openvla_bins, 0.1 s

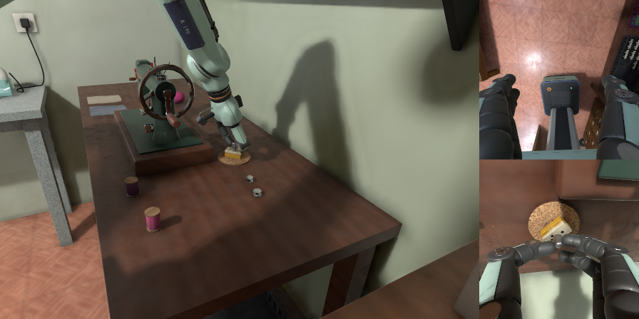R -6 -45 921, 24 68 69, -45 -56 70, 6, tips 0 -17 159, 15 13 160, -15 9 159. L -806 -56 518, -3 89 46, 81 -25 53, 152, tips 0 92 177, 15 -91 178, -15 -91 178. Camera 426, 3 -89 -46

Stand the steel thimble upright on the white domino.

128 128 128 128 128 128 5 128 127 129 128 128 128 128 128 128 128 128 128 128 128 128 255 128 128 128 128 128 128 128 128 128
